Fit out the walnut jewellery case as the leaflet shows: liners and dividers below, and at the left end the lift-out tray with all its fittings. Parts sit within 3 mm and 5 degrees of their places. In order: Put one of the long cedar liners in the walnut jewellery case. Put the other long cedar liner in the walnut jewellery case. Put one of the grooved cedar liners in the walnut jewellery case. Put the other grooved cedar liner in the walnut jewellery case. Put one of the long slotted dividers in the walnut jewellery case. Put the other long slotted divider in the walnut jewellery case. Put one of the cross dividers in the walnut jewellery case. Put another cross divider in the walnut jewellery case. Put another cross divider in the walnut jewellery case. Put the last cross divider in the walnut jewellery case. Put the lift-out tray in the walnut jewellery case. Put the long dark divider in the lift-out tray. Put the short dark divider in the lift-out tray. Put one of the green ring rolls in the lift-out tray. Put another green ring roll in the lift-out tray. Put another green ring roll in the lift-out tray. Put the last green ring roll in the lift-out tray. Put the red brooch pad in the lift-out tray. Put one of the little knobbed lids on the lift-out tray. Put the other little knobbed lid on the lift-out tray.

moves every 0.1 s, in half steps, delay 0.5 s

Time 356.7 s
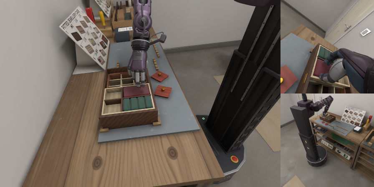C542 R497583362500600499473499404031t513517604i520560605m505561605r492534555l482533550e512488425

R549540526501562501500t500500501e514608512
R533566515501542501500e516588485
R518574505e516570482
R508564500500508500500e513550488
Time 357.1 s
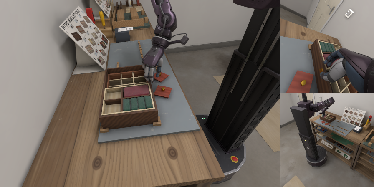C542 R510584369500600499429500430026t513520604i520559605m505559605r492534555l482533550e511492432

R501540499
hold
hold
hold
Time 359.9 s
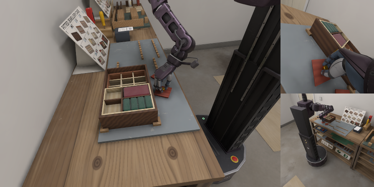C542 R518604373500600500407500462011t513527605i520550606m505551606r492534555l482533550e516522432

R501416499r500500498l501500498e481440509
R497398497e481428512
R482394492501494501500r500500498l500500498e482420516
R459406486500488503500e487416515
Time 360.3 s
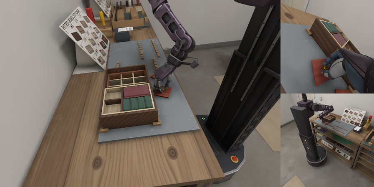C542 R518604373500600500407500462009t513528604i520550606m506550605r492534553l482533548e516522432

R426438473501480504500e491430511
R402470465503472506500r500501498l500501499e496448501
R387492460503468506500
R383498459501468507500
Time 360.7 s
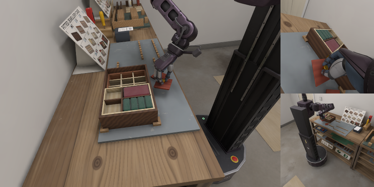C542 R518590373500600500407500462009t513528604i520550606m506550605r492534551l483533546e513512434

R383500459501468507500
R387500460500468508500t502510497r499501499l500501499e500504470
R390500461500468508500e501510463
R402504465500472508500e502526458
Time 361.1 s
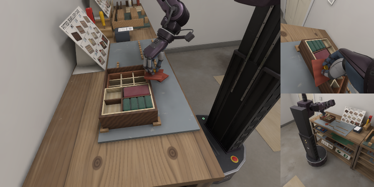C542 R505577369497600501412498452009t513528604i520549606m506550605r492534549l482533545e511499436

R430516475498480507500e503538465
R461532484498488504500e505542473
R485530492
hold
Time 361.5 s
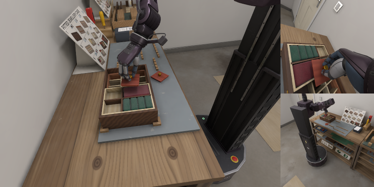C542 R482577361493600501425495434009t513528604i520550606m506550605r492535548l482534544e511496432

hold
R503500500
hold
hold
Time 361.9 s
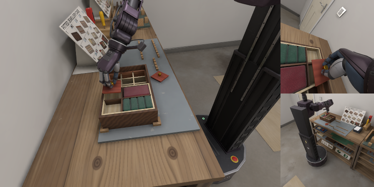C542 R467580356490599499436493424009t513528604i521550606m506550605r491535547l482535543e512501425

hold
R504512502500502503500
R506524503500504503500
R511524503
R513512502
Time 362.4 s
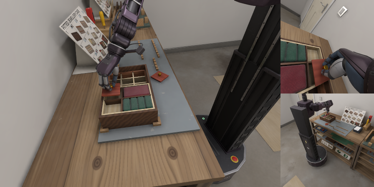C542 R467582356489599499436492423009t513528604i521550606m506550605r491535547l482535543e512503424

R511506500502500496500
R504506499502500490500
R499506499502500485500e501496480
R496506498501500486500
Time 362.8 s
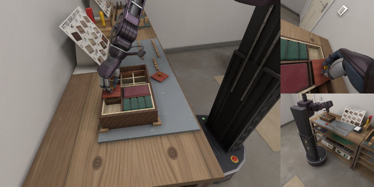C542 R467585356488599499435492424009t513528604i521550606m506550605r491535547l482535543e512506425

R496502498499500490500
hold
hold
hold
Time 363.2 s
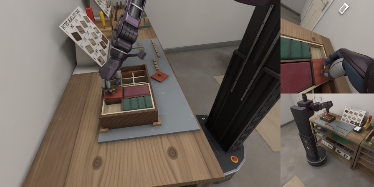C542 R468586357492600500435495425009t513529604i521550606m506550605r491535547l482535543e512506424

hold
Rt501507498i499495498m499497498r500501500
Rt500502500i500498500m500499500r500501500
Rt500499500i500501500m500501500r500499500
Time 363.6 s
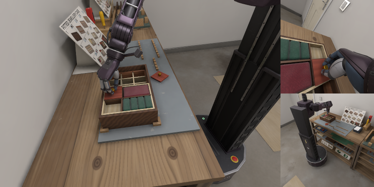C542 R467587357498600499434498425009t513529604i521550606m506550605r491535547l482535543e513507422

Rt500497500i500503500m501503500r500499500
Rt500495500i500505500m500505500
Rt500493500i500508500m500507500r500500503l500499501
Rt500496500i499506500m500505500r500499503l500499505
Ri499503499m500502500r500499506l500499504
Ri499500499
Ri500499500l500500501
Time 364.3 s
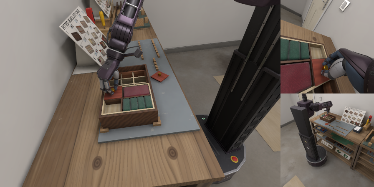C542 R467587356498600499434498425012t513527605i521551606m506551605r491535547l482535543e513507422

Rr500500502l500500501
Rr500500502
Rl501500501
Rl501500501
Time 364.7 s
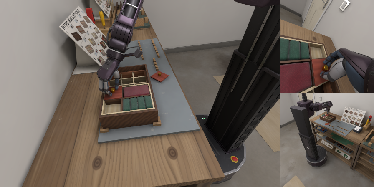C542 R467587356498600499434498425024t513521605i520558606m506558605r492534551l482533547e513507422

R507486502t500496500i500504500m499504500
R511460506500496500500l500500501e493476528
R530450524501488501500i500504500e491460555
R562464552501476499500m500502500e494462588
R586484575501466499500e500466606
R601494589500460497500e509474615
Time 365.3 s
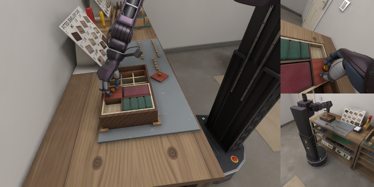C542 R467587356498600499434498425023t513521605i520557606m506557605r492534555l482533549e513507422

R606500590501458499500e516476608
R608502590500458497500e522478603
R608502590500458497500e530488603
R608502590502458496500e541504609
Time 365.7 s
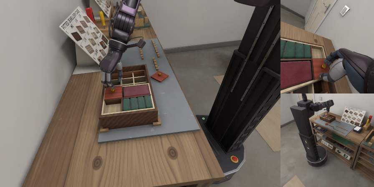C542 R472580361498600500440498420031t513518605i520561606m505561605r492534555l482533549e511501431

R604506589501460499500e550514607
R603518587501460499500e555526594
R585542571501466499500e546538567
R555574542501478499500
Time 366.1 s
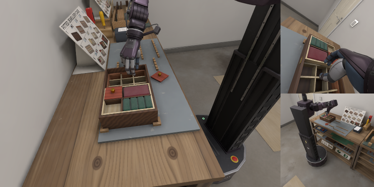C542 R491579378498600499463499407032t513517605i520562606m505562605r492534555l482533549e514497453

R526592517501490499500
R508584503
R503558500
R503530500
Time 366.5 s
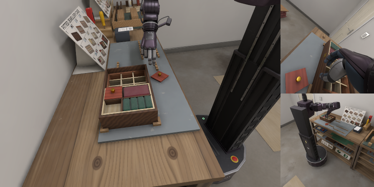C542 R510580396499600499489499401032t513517605i520562606m505562605r492534555l482533549e523499473

hold
hold
hold
hold
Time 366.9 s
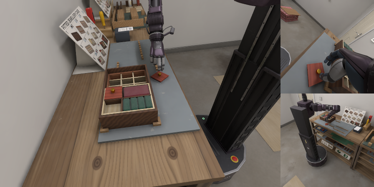C542 R517595402500600500499500400032t513517605i520562606m505562605r492534555l482533549e525509475

hold
hold
R500512497t500506500i500494500m500495500
R500524497
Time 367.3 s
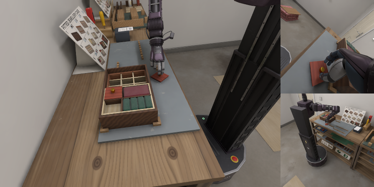C542 R517599402500600500499500400032t513517605i520562606m505562605r492534555l482533549e525511474

R502528496i500493500m500495500
R501520499t500505500i500493500m500495500
R501510499i500494500m500495500
Rt499504500i500493500m500495500
Rt499504500i500493500m500495500
R501500499t500505500i500493499m500495500
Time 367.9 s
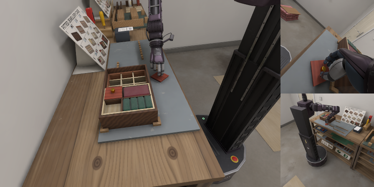C542 R517602402500600500499500400022t513522605i520557606m505558605r492534555l482533549e524512472

Rt500500499i499499499m500495500
Rt501505498i499496498m500499499
Rt501510497i498494498m500497498r500500498l501500499
Rm500498498l501500498
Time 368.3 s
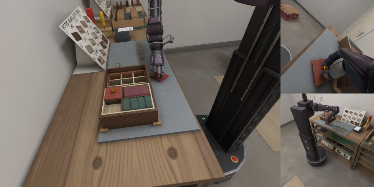C542 R517604402500600500499500400011t512526605i521549606m505551605r492534555l482533549e524514471

Rt501508498i499495499r500500497
R503494497l500500498
R503474497r500500498l500500498
R501446499t501508498r500500498
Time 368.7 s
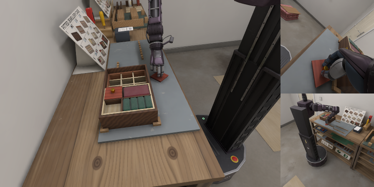C542 R517604402500600500499500400010t512526604i520547606m505550605r492534555l482533549e524514471

R501416499r500500498l500500498
R500398494r500501498
R488394478500506500500t501509498m500496499l500501498
R473404459500512500500i498494498m500496498r500501498
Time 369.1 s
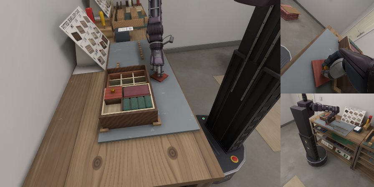C542 R517604402500600500499500400009t512527604i521547606m505550605r492534553l482534547e524514472

R452438433499520501500t502510497e474480467
R435472413497526503500r500501498l500501499e461504438
R424494401498530504500
R423500400498532504500
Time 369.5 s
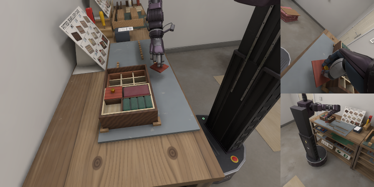C542 R517587402499600500499500400009t512527604i521547606m505550605r492534550l482534545e526506477

R423500400497532506500
R424500401497532506500
R424500401497532506500
R424502401498532507500
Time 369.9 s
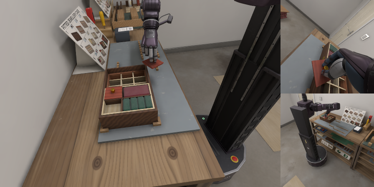C542 R507577388498600499485499401008t512528605i520547606m505550605r492535548l482535543e522502471

R424502401498532507500e490520392
R424500401498532507500e497518385
R428500405498530507500e504514381
R435504413498526507500
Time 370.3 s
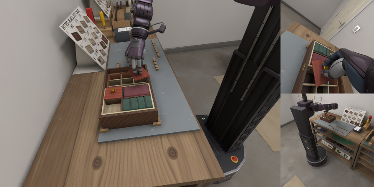C542 R492577369496600499464497407008t512528604i520547606m505550605r492535548l482535543e515507454

R453520437500520506500
R474534464500512503500
R491530487500506503500
R497514497
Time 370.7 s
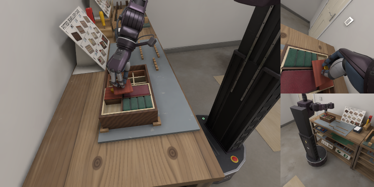C542 R477577350492600499446495416008t512528604i520547606m505550605r492535548l482535543e513511433

hold
hold
hold
hold
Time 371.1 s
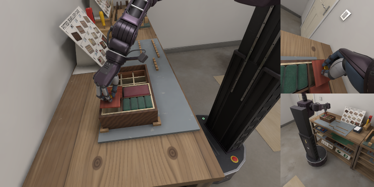C542 R469581339491600500436494423008t512528604i520547606m505550605r492535548l482535543e516515415

hold
R503500500493500501500
R504500502487500501500
R504500502489500500500
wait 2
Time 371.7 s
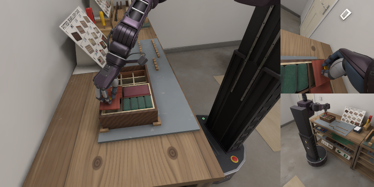C542 R468582339490599499436493424008t512528604i520547606m505550605r492535548l482535543e517517413

hold
hold
hold
hold
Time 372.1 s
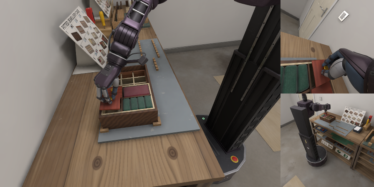C542 R468582339490599494436488424008t512528604i520547606m505550605r492535548l482535543e517518416

R504510499496498501500
R504522499493496501500
R508522500
R511512500
R510504499500500494500
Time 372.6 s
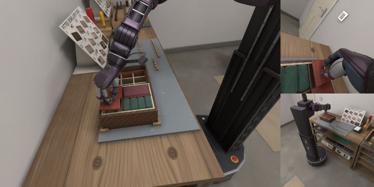C542 R468582339490599493436488424008t512528604i520547606m505550605r492535548l482535543e517518416

R504504499500500489500
R499506499502500485500
R496506498501500486500e504494475
R499504499500500492500
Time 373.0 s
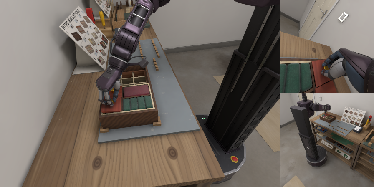C542 R469585339489599490437486423008t512528604i520547606m505550605r492535548l482535543e517521416

hold
R500504500501500499500
hold
R501502499
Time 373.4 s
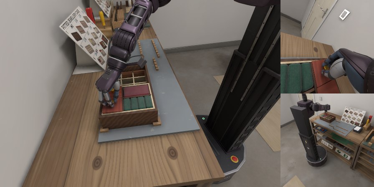C542 R469586339497599490436491423008t512528604i520547606m505551605r492535548l482535543e518520415

hold
hold
R501500499t501505499i499497499m500498500
R501498499t499500500i500499500m500499500
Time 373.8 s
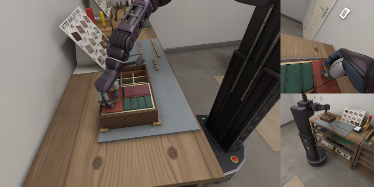C542 R469586339500600490436492423008t512528604i520547606m505550605r492535548l482535543e518519413

R501496499t500498500i500502500m500502500
R501496499t500496500i500504500m500504500
Rt501494500i500510500m500508500r500500501l500500501
R503496500t501494500i499511499r500500503l501498503
Rt501498500i500507499m500502500r500499503l500499503
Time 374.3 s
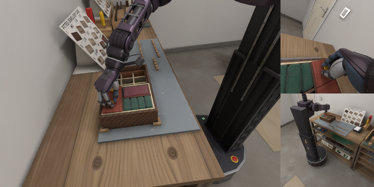C542 R469586339500600491436493423009t512527605i520547606m505551605r492535548l482535543e518519413

Rr500498503l500498504
Rt500501500m500499500r500498503l500499503
Ri500499500l501499503
Rr500500502
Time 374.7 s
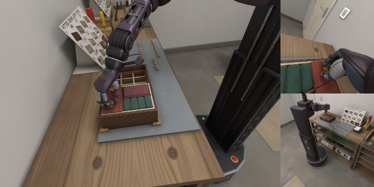C542 R469586339500600491436493423022t512521605i520555606m505558605r492535549l482535544e518519413

Rr500500502
Rl500500501
R504498502503500500500
R507498505508500500500r500501501
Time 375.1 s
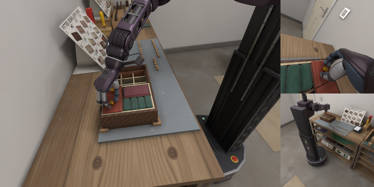C542 R469585339500600491436493423024t513521605i520558605m505557605r492533552l482533548e518519413

R510498510511500500500
R512500510513500499500
R508500509511500500500
hold
R501498499
R497498494m500498500
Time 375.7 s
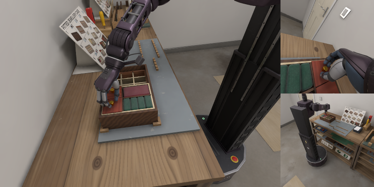C542 R469585340500600493436494423023t513521605i520557605m505557605r492533555l482533550e517518413

R493498490
R491500484
R489500483
R489500483
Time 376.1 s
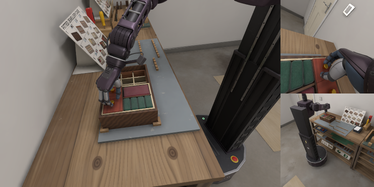C542 R470585341500600500436499423024t513521605i520558605m505559605r492534555l482533550e517517413

R492498488
hold
R503498503
R511498509t500502500
